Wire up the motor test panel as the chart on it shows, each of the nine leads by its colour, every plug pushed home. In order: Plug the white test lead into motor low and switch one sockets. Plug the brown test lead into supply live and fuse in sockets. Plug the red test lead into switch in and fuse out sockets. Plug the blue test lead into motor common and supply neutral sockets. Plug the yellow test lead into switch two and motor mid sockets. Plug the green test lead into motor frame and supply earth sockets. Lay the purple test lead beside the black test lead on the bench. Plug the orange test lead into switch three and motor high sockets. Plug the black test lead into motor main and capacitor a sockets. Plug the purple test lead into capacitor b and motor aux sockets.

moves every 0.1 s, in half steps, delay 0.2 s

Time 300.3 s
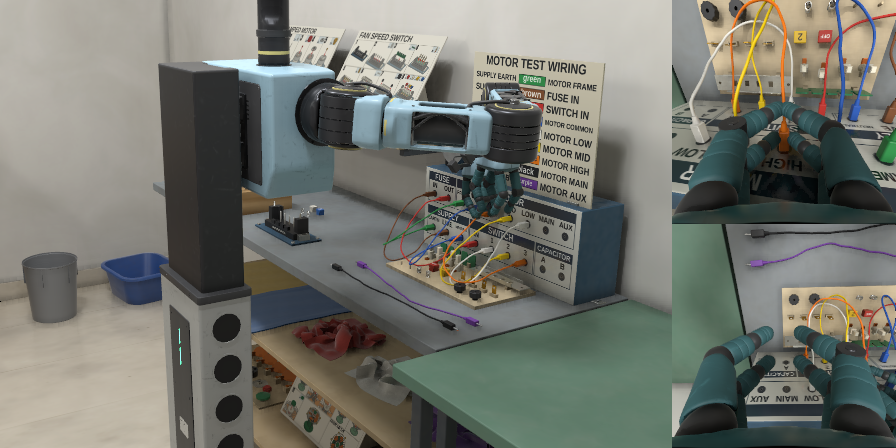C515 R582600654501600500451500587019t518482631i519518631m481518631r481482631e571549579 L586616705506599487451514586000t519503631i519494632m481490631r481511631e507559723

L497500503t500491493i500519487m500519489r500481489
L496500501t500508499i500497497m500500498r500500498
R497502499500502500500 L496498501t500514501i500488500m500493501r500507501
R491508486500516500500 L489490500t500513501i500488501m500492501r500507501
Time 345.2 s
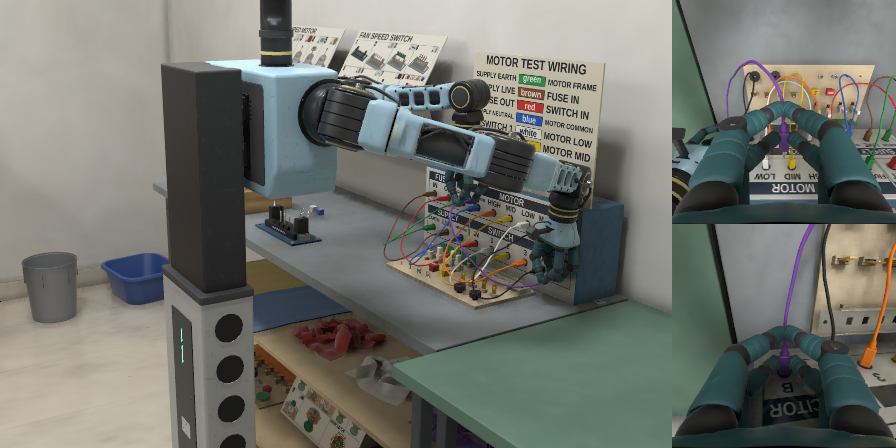C515 R615639657492599512448486584000t518497631i519506632m481511631r481490631e571564594 L570600674500600501450500586000t519503631i519494632m481489631r481511631e510554721

hold
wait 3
R501498504
R499498503t500522486i500466476m500468480r500532479
Rt500506494i500486490m500484492r500515492
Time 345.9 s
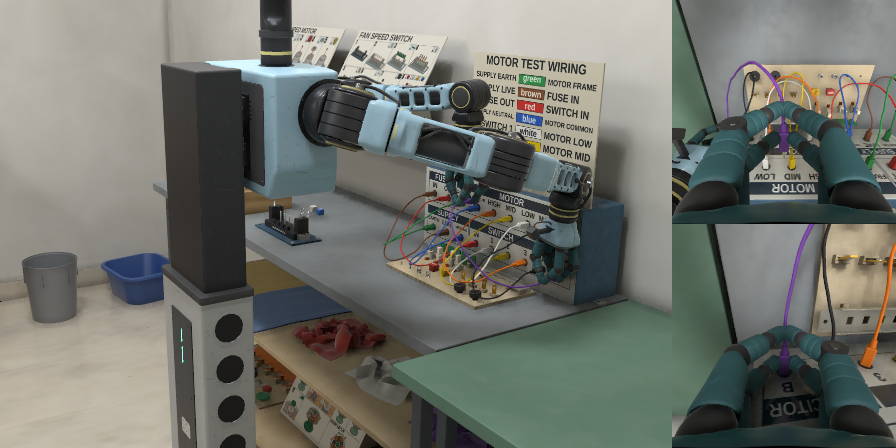C515 R615639657493599512448486584000t518497631i519506632m481511631r481490631e571564594 L570600674500600501450500586000t519503631i519494632m481489631r481511631e510554721

R498496501t500490499i500507498m500502499r500497499
R492490496t500486500i500512499m500507500r500492500
R486480490t500487501i500514500m500508500r500492500
R473464478t500493501i500509501m500506501
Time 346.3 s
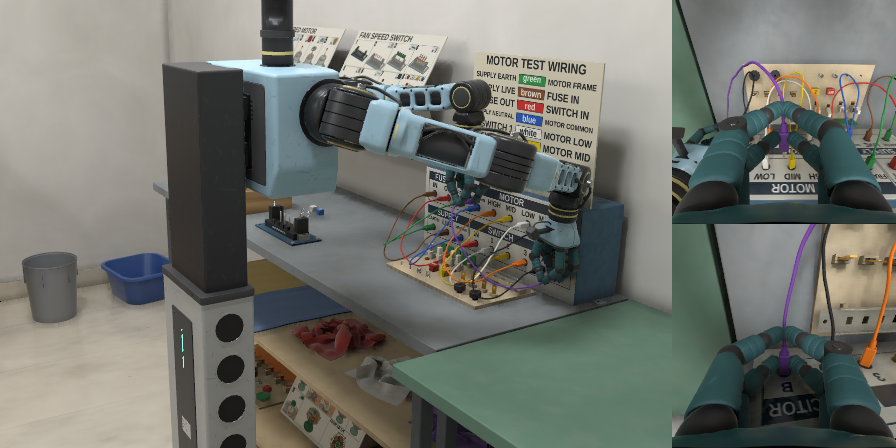C515 R615639657493599512448486584000t518491630i519508630m481513630r481487631e571564593 L570601675500600501450500586000t519503631i519494632m481489631r481511631e510554721

R463448462m500502501r500498501
R460434442498500501500i500500501
R461424423496500499500m500499500r500501500
R468418401493500498500e481454405
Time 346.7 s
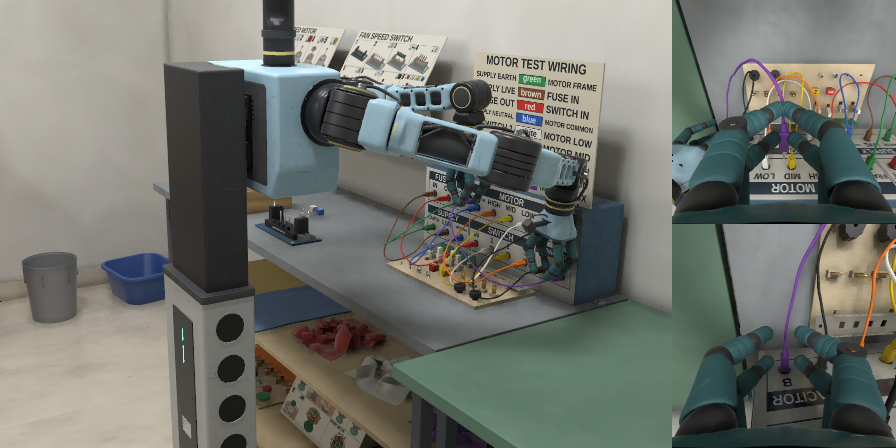C515 R611633653494599512448486584020t518482631i519519631m481519631r481481631e571562587 L571601675500600501450500586000t519503631i519494632m481489631r481511631e510554721

R473414384490500497500
R477412372490502495500
R478412368488502496500
R478414368488502496500
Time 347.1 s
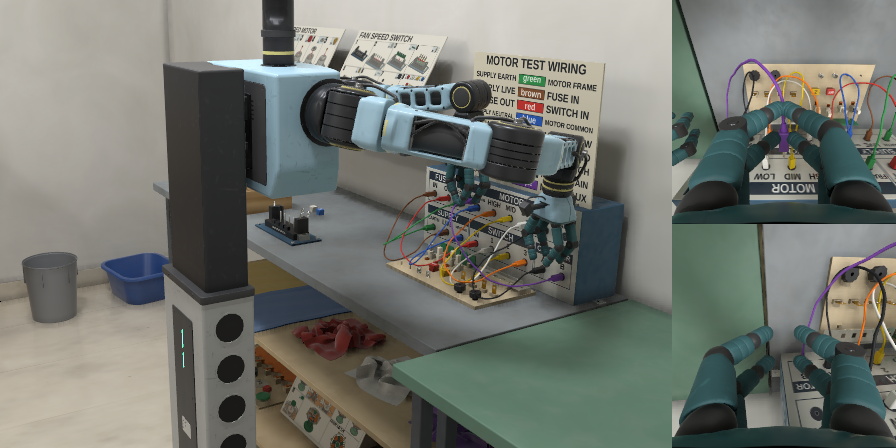C515 R607619637496600509448490585020t518482631i519518631m481518631r481482631e568555570 L571601675500600501450500586000t519503631i519494632m481489631r481511631e510554721

R480418373489502498500
R482428392490502497500
R487442416491500499500
R489464446
